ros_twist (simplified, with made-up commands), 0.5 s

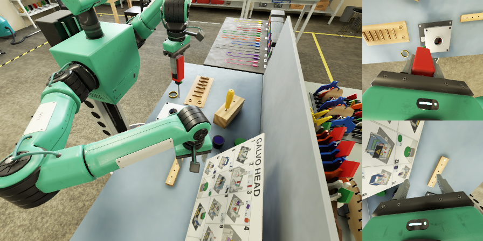R 598 -320 134, 0 1 -100, -86 -50 0, 74. L 440 -11 293, -1 0 -100, -27 -96 0, 42. Base. Camera 669 -586 666, -24 61 -75, 94 33 -3

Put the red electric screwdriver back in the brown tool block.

right_twist: {linear: {x: 0.000, y: 0.000, z: 0.000}, angular: {x: 0.00, y: 0.00, z: 0.00}}
right_gripper: {position: 0.074}
left_twist: {linear: {x: 0.217, y: 0.095, z: 0.002}, angular: {x: 0.02, y: 0.02, z: -0.06}}
left_gripper: {position: 0.032}
cmd_vel: {linear: {x: 0.000, y: 0.000}, angular: {z: 0.000}}
